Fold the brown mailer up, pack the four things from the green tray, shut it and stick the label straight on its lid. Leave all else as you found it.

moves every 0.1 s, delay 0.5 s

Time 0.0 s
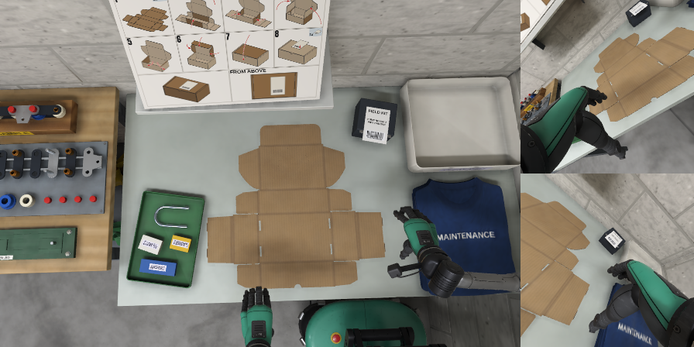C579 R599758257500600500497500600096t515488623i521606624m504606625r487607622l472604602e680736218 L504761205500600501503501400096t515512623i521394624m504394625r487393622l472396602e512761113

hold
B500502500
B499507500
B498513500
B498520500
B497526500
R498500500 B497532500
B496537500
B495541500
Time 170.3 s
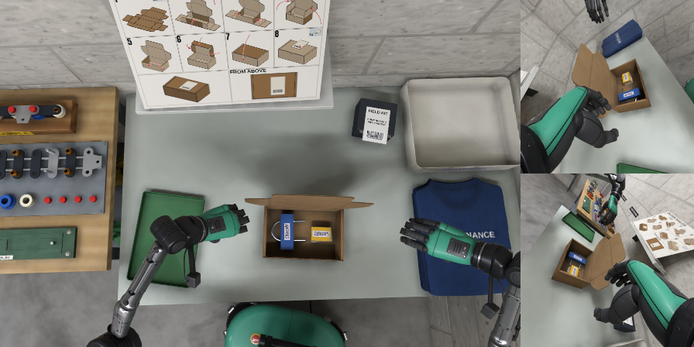C579 R599732251484597519407479531060t515509624i521584625m504585625r487585622l472587609e631736169 L481740258500600499405500468039t515480624i521426625m504426625r487425621l473423609e419727189

R519499490500504500500 B499500522
R518499490500504500500 B499500522
R517500490500504500500 B499500521
R516499491500504500500 B499500519
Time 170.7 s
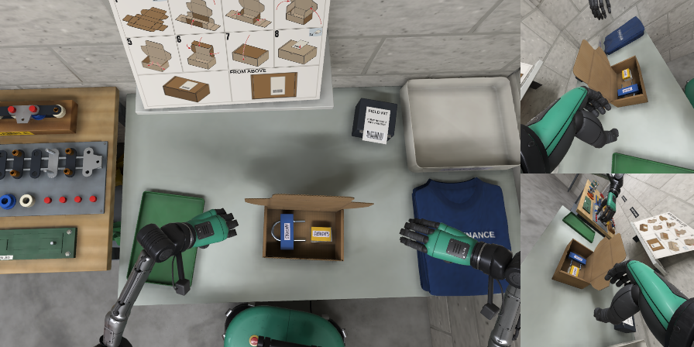C579 R599732250484597519407479530060t515509624i521584625m504585625r487585622l472587609e633737169 L474740255500600500407500463039t515480624i521426625m504426625r487425621l473423609e416727183

R515500492499504500500 B499500517
R512499493 B499500514
R509499495500502500500 B500500511
R507499497 B500500508
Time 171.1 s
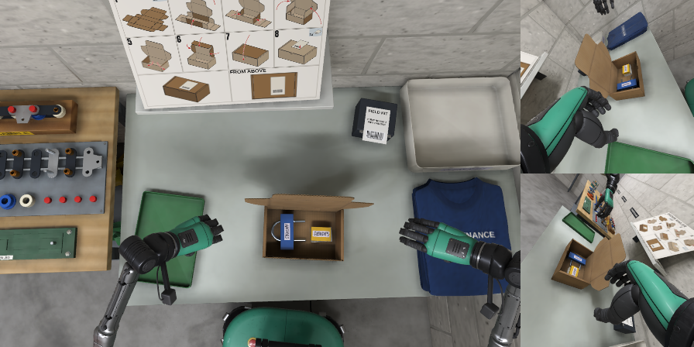C579 R599732251484597520407479530060t515509624i521584625m504585625r487585622l472587609e634738170 L465740251500600500410500457039t515480624i521426625m504426625r487425621l473423609e412727176

hold
hold
R500500499
hold
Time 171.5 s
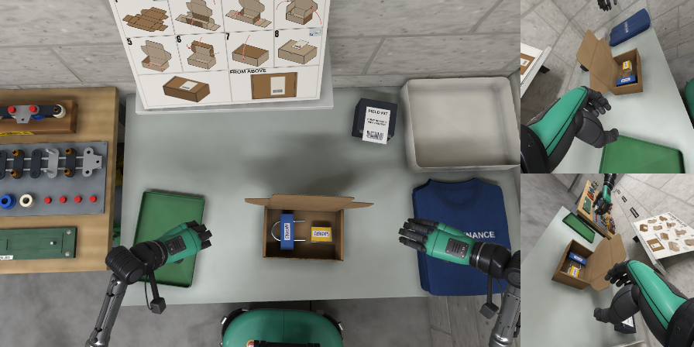C579 R598732251484597519407479530060t515509624i521584625m504585625r487585622l472587609e635739171 L459740247500600500412500452039t515480624i521426625m504426625r487425621l473423609e410727169

hold
R500499500
hold
hold
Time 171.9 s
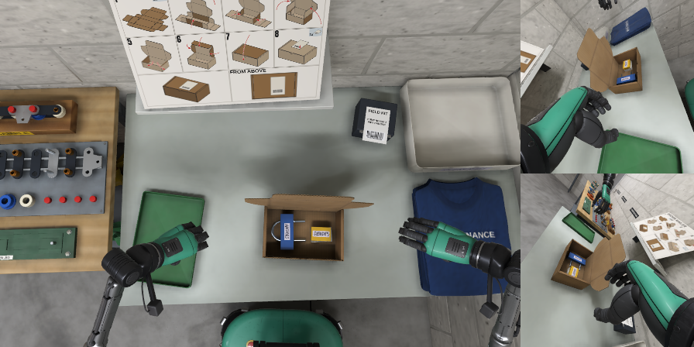C579 R598732251484597519407479530060t515509624i521584625m504585625r487585622l472587609e635739171 L457740247500600500413500452039t515480624i521426625m504426625r487425621l473423609e409727167

hold
R485492504500507501500t500507500i500494500m500495500r500494500l500495500 L503500503498495496500
R470485509500514502500t500513500i500488500m500489500r500489500l500490500 L506500506495489491500
R463482510500517503500t500513500i500488500m500488500r500488500l500489500 L506501507494487489500
R462482510500517503500t500511500i500488500m500488500r500488500l500490500 L506501507495487490500
R463482510500516503500t500509500i500489500m500489500r500487500l500489500 L507501506495487490500
R464483510500516503500t500509500i500491500m500489500r500494500l500489500 L507500506495487490500
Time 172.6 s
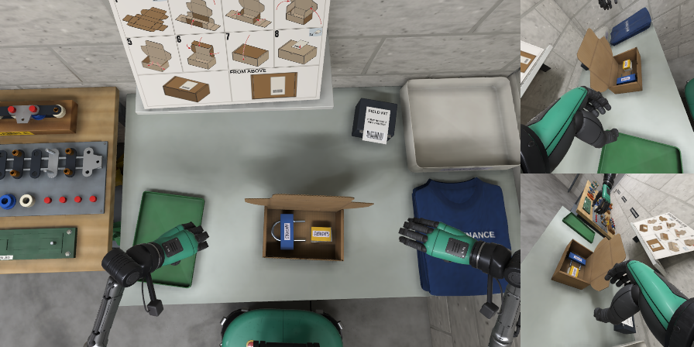C579 R598732251484597519408478531060t515509624i521584625m504585625r487584622l472586609e635739171 L458740247501600499413500451039t515480624i521426625m504426625r487425621l473423609e409727168

R465483510501517503500t500505500i500496500m500496500r500494499l500495500 L507501506495487490500
R464483510501517503500t500503500i500497500m500496500l500496500 L507501506495487489500
R464484511500517503500i500499500m500499500 L506501506495487489500
R464487511500517502500t501509498i500495499m500497500r500499500 L506501506495488490500
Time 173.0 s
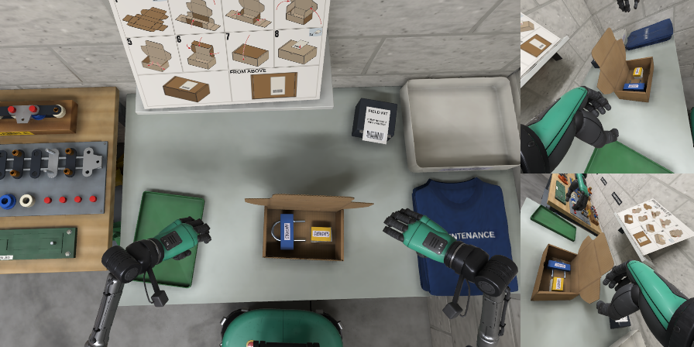C579 R582725256486596523419476553032t515523624i521569625m504571625r487570622l472573610e632739175 L461740250517598493425508435039t515480624i521426625m504426625r487425621l473423609e409729167

R465493512500517502500t500501500i500499500m500500501 L507502506495488490500
R465497513500517503500t500508498i500496499m500498499 L508502506495487490500
R466501513501517503500t499498501i500502501m501500500 L507501506495487490500
R466503513501517503500m500499500 L507501506495487490500
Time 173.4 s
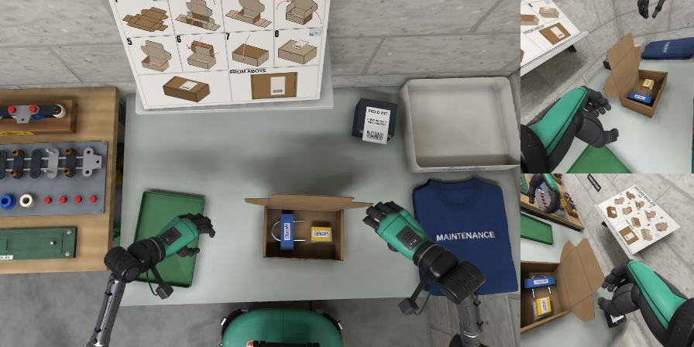C579 R567717261488596526436472572018t515530624i521562625m504563625r487562621l472565610e625736182 L465740252534593490441514421039t515480624i521426625m504426625r487425621l473423609e409731166

R466503513500517503500m500501501 L508501507495487490500
R466504514500517502500 L510501509495487490500
R468505517500517502500 L513502513495488490500
R472507520500516502500 L516502517495489491500
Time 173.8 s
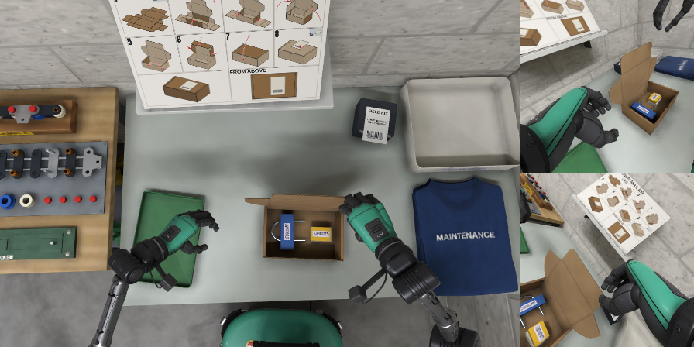C579 R551715266492596528458471586010t515535623i521559625m504561625r487562621l472564610e615732191 L469741255550586491459515410039t515480624i521426625m504426625r487425621l473423609e409732164

R478511526501510502500 L518501520495489491500
R484513529501503501500 L519501522496489491500
R492509519 L519502523496489491500
L520501522496489492500e512505515
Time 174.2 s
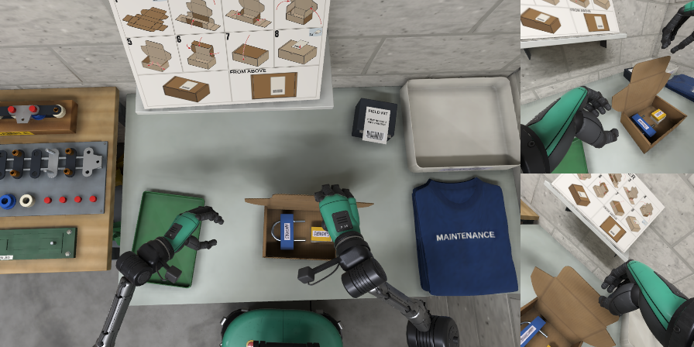C579 R537716273496595530482470594014t515533624i521561626m504561626r487562621l472564610e602730197 L473741259564577496479512403039t515480624i521426625m504426625r487425621l473423609e408734162

L520501521496489492500
L518500520496489492500
R500500500 L511501512498493495500
L503500504
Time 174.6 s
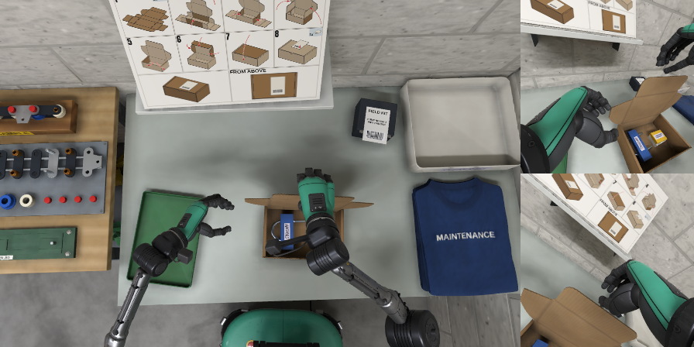C579 R528721284498595530494470595014t515533624i521561626m504562626r487562621l472564610e589727200 L481742268574567502497507400039t515480624i521426625m504426625r487425621l473423609e413738167

hold
L500500499500500500500
hold
hold
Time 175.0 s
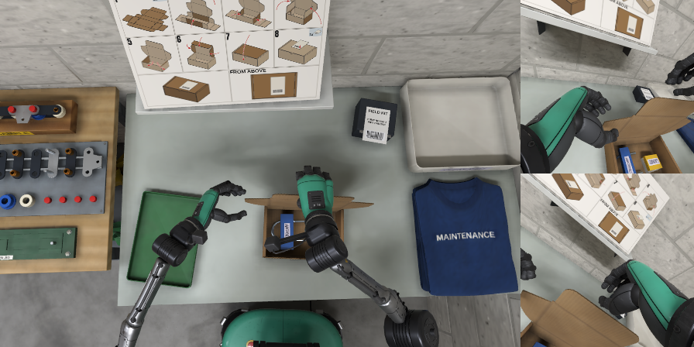C579 R528721284498595531494469595014t515533624i521561626m504562626r487562621l472564610e588726200 L489742278581558510512500401039t515480624i521426625m504426625r487425621l473423609e419740174

R501499500
hold
hold
hold
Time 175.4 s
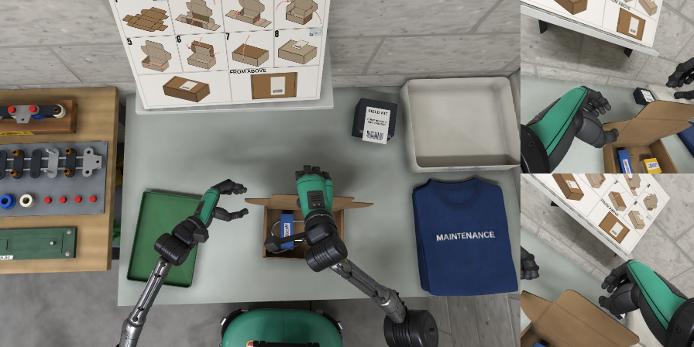C579 R528721284498595531494469595014t515533624i521561626m504562626r487562621l472564610e588726200 L489742278581557511513500401039t515480624i521426625m504426625r487425621l473423609e419741175

R500505500 L508505501t500495500i500504500m500504500r500505500l500505500
R499511500 L516511502
R499514500 L520514502i500504500m500504500r500505500l500505500
R499514501 L520513502t500497500i500504500m500504500r500504500l500503500
R499513500 L520513501500499500500t500494499m500501500
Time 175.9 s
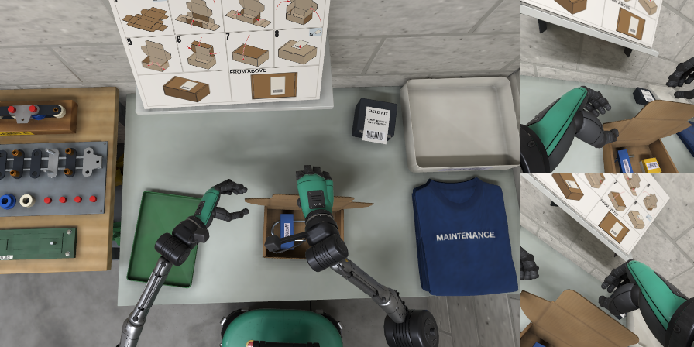C579 R528721284498595531494469595014t515533624i521561626m504562626r487562621l472564610e588726200 L489742278581557511513500401039t515480624i521426625m504426625r487425621l473423609e419741175

R499512499 L519512501t500499500i500501500m500501500l500502500
R499509498 L516510501t500497500i500504500m500504500r500505500l500505500
R500503496t500499500 L512508502t500498500i500504500l500505500
L507504501t500497500i500504500m500504500r500505500l500505500
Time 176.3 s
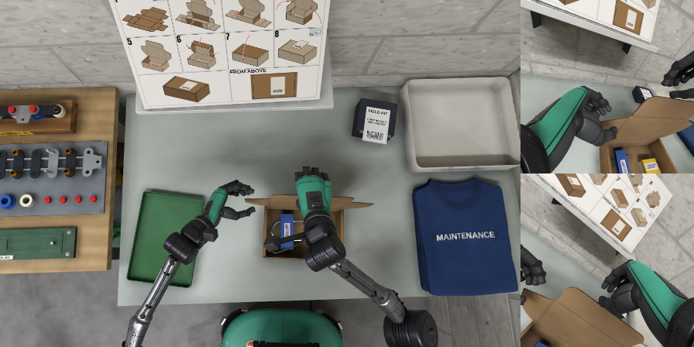C579 R528725284498595531494469595014t515533624i521561626m504562626r487562621l472564610e589729200 L495746279581557511513500401031t515476624i521430625m504430625r487429621l472428609e422743176

Rt501498500 L502501500t500501500r500503500l500503500
Lt501490498i500504499r500503500l500503500
Lt502481494i500508497m501503498
Lt503473490i500512496m501506498
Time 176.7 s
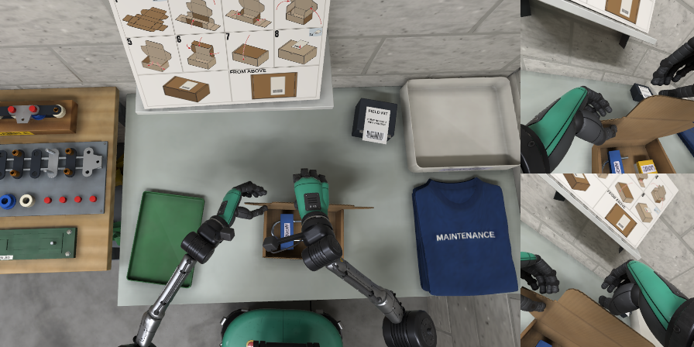C579 R527730284498595531494469595014t515533624i521561626m504562626r487562621l472564610e589732199 L503752279581557511514500401026t515473624i521432625m504432625r487433621l472431609e426746178

Lt503473488i500511495m500506497
Lt503477489i499509496m500506498r500501500l500501500
Rt499495501i500503500m500502500r500503500l500503500 Lt502480491i499509497m500505499r500503500l501503500
R499499498t499494501m500503500 L498499501r501505498
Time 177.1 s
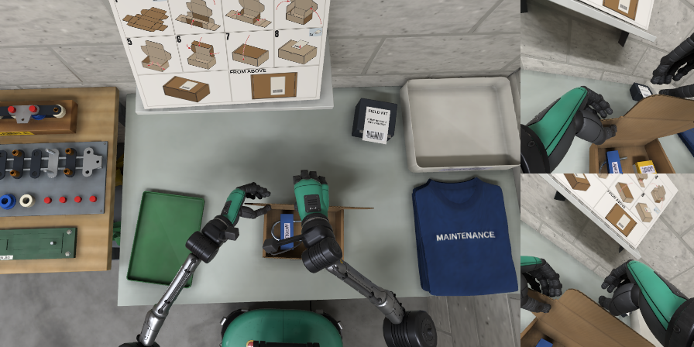C579 R527730283498595531494469595014t515532624i521561626m504562626r487562621l472564610e589732199 L505753280581557511514500401020t515472624i521437625m504436625r487438621l472436609e427747178

R499499495m500502500r500502500 L498500501t503480491i500510497m500505499
R499499490t499490500i500504500m500504500r500504500l500504500 L499501501t503478489i500511496r501504498l500503499
R499500485t499493500i500501500m500501500r500501500l500501500 Lt503477489m500505499r500503499
R499502482t499487500i500506500m500506500r500506500l500506500 Lt503476488r500502500
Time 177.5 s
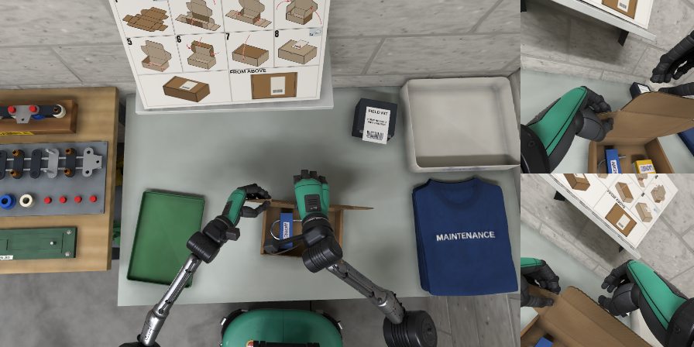C579 R527730283498595531494469595013t516533624i521561626m504562626r487562621l472564610e589732199 L505753280581558511514500401000t516458620i521445622m504442622r487439622l472437609e427747178

R499504482t500491500i500501500m500502500r500501500l500502500e509506497
R499507484t500486500i500506500m500507500r500507500l500507500
R499510487t500490500i500502500m500501500r500502500l500502499 Lt504475488r500503499
R499513490t500485500i500507500m500506500r500507500l500507499
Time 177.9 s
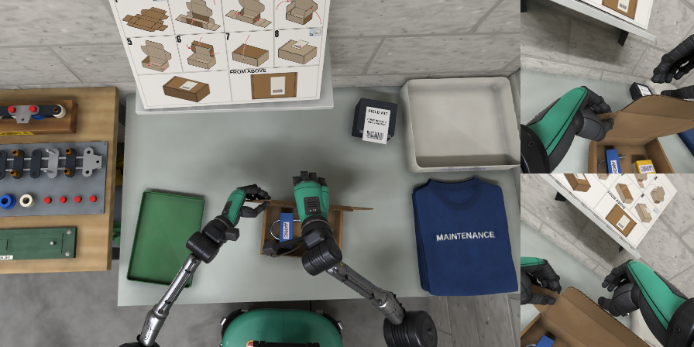C579 R527730281498595531494469595020t515530624i521565626m504565626r487565621l472567610e590732199 L505753279581557511513501401000t516459621i521447622m504444623r488441621l472439609e427747178

R500515493t500488500i500503500m500502500r500502500l500502500
R500517495t500482500i500507500m500508500r500507500l501507500
R500519497t500485500i500502499m500503499r500502500l500502500 Lt504474487
R500519501t499480500i500507500m500507500r500507500l500506500
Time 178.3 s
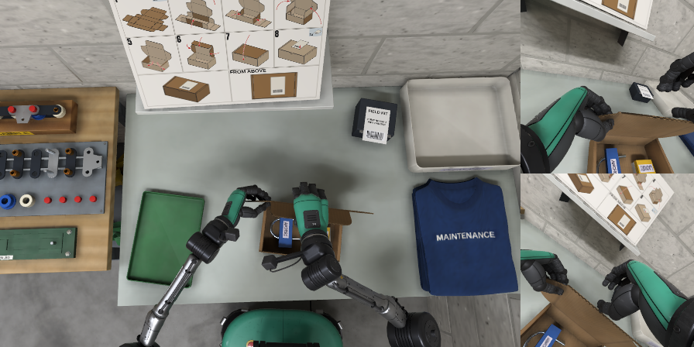C579 R526731274498595531494469595030t515524624i521569626m504569626r487569621l472572610e593735197 L505753279581557511513501401000t516459622i521448622m504444624r488441622l472439609e427747178

R500519505i500504500m500503500r500504500
R500519507m500503500l500503500 Lm500505497
R500518507t499496501i500496500m500497500r500497500l500497500 Lr500504499
R501516506t500510501r500496500
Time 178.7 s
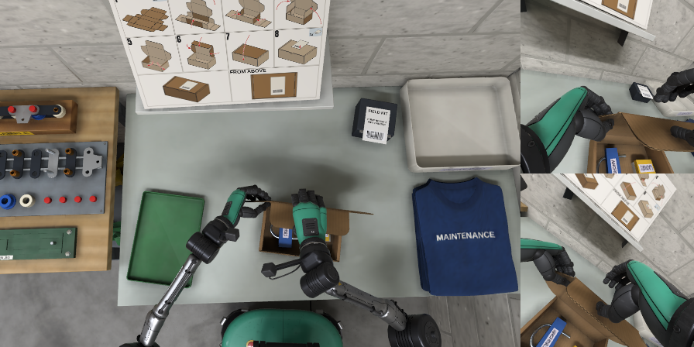C579 R526736271498595531494469595040t516519623i521575626m504574626r487575622l472577609e595739196 L505753279581557511513501401000t516459622i521448622m504444624r487441622l472439609e427747178

R501515504499500500500t500512501i500494500m500494500r500494500l500494500
R504515503495500500500t500512500i500494500m500490500r500490500l500490500
R507513504490499499500t501512500i500494500m500495500r500495500l500495500 Li499513495m501508497
R510512504487500499500t500512500i500494500m500495500r500495500l500495500
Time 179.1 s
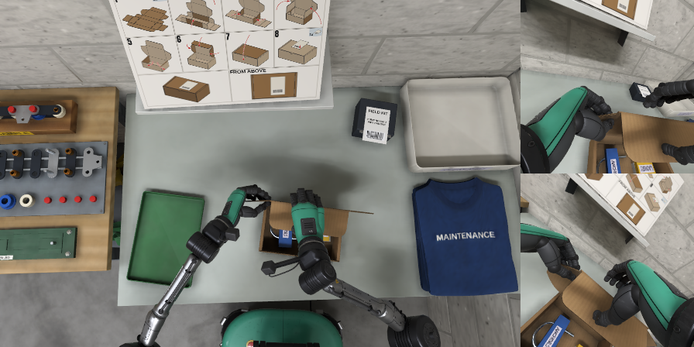C579 R526744272498595531494469595062t515503623i521580626m504580626r487581621l472583609e595742194 L505753280581557511513501401000t516459622i521447623m504444624r487441622l472439609e427747178

R510511504487500499500t499499500i500493500m500494500r500494500l500494500
R506507505490500499500i500497500m500489500r500489500l500489500
R502502506494500499500t498506499i500496499m500499499r500495500l501495500
R500500506495500499500t499511499i500498499 Lt504474487i499514494l500501500
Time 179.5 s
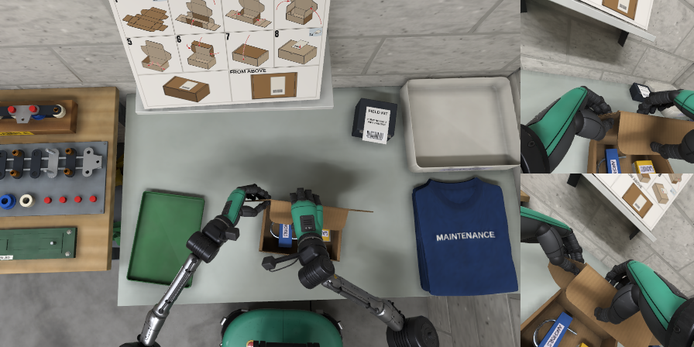C579 R527750273498596527494473596047t515512624i521574626m504574626r487574622l472576609e595744193 L505753280581557512514501401000t516458622i521446623m504443624r487441622l472439609e427747179

R500500506496500500500t499513499i500496499m500502499r500499500l501500500
R501499505498500500500r500499500l500499500
Ri500496499
Ri500496499m500499500r500498500l500498500 Li499516493m500509496r501504499
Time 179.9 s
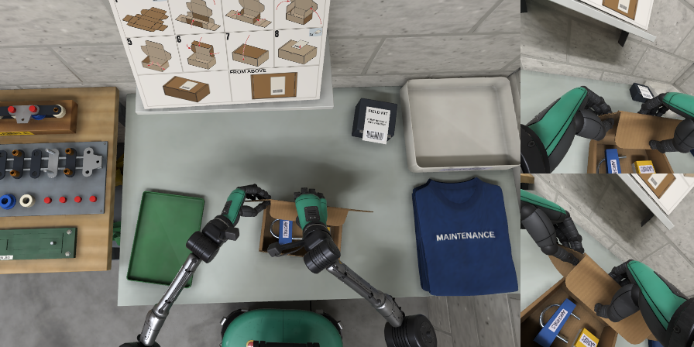C579 R530754274499600509493491599037t517515624i521568626m504565626r487565622l472567609e593741195 L505753280581557512514501401000t516458622i521447624m504444624r487441622l472439609e427747178

R500499500t499508499m500499500
Ri500496499
Rt500509499m500499500
Rt500510498i500495499m500498500r500499500l500499500
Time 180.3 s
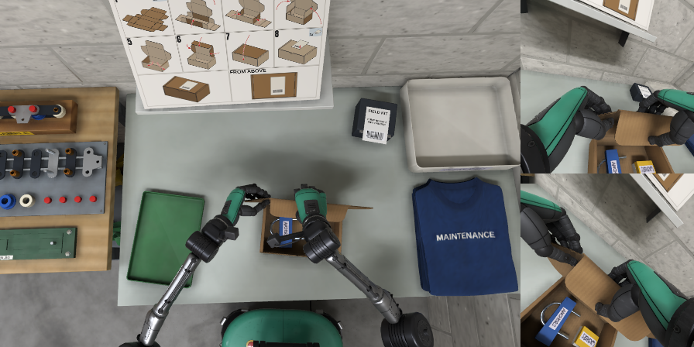C579 R530754276500600503493497600032t516519624i521566625m504566625r487562622l473565609e590739196 L505753280581557512514501401000t516457622i521446624m504444624r487442622l472440609e427747179

Rt500511498i499494499
Rt500512498i499493499m500498500
Rt500512498i499492498m500498499r500499500l500499500
R500499500t501512498i500491498m500497500r500498500l500498500
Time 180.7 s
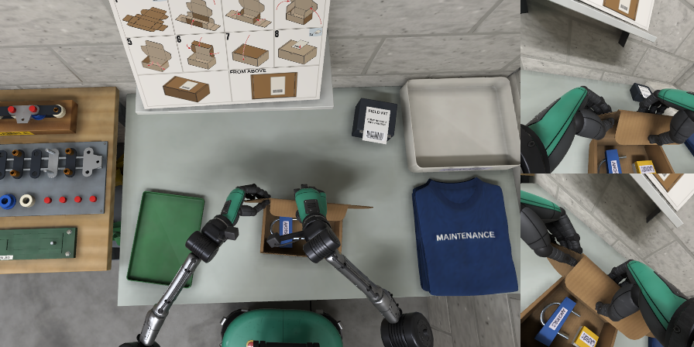C579 R530754276500600503493497600030t516520625i521565625m504565625r487561622l473563609e590739196 L505753280581557512514501401000t517458622i521446624m504444624r488442622l472440609e427747178

Rt501512497i500490497m500497499
R500499499501500500500t501513497m500496499r500498500l500498500
R500498498502500500500t501514497i500490498m500496499r500498500l500498500
R501496496503500500500t500507499i500493499m500498500
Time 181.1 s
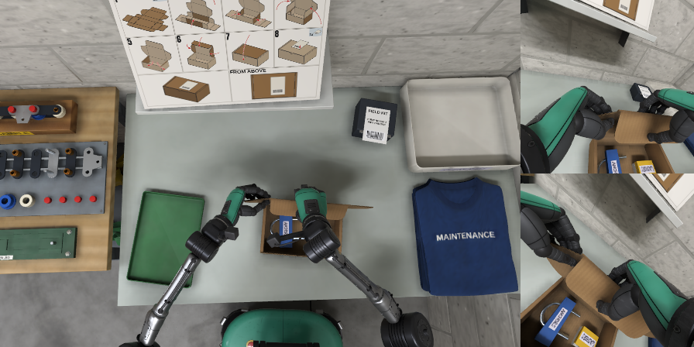C579 R530754276500600503493497600025t516524624i521564625m504563625r487560622l473562609e590739196 L505753280581557512514501401000t517458622i521446624m504444624r488442622l472440609e427747178

R501495495504500500500t500504500i500494499r500498499
R500488495506500501500t500501500i500497499m500499500r500499499e509499499 L500501499t501486494i499508497m501504498r500502499
R500476495509500501500t500500499i500499499m500499499r500500499l500501500 Lt500499500i500499500m500499500r499500500
R502467495509499501500r500499500 Lt500501500r500499500l500499500
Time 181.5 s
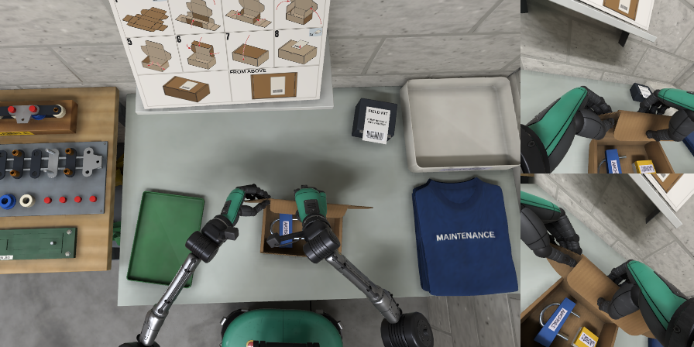C579 R530754276500600504493496600018t516529623i521563625m504561624r487559622l473560609e590739196 L505753280581557512514501401000t516458622i521447624m504444624r488442622l472440609e427747178

R506466497507500500500t500501499i500499499m500500499r500501500 Lt500501500i500498500m499498500r500498500l500498500
R513471498505502503500t500501500r500500501 L496497500t500501499i500498500m500498500r501497500l500497500
R522479499504506508500t499495501i500506500m500507501r500509500l500507500 L488491499t500502499i500497500m500497500r500497500l500497500
R529488499504509512500t499489501i500511500m500513501r501514500l500515500 L482484497t500506500i500494500m500495500r500495500l500496500
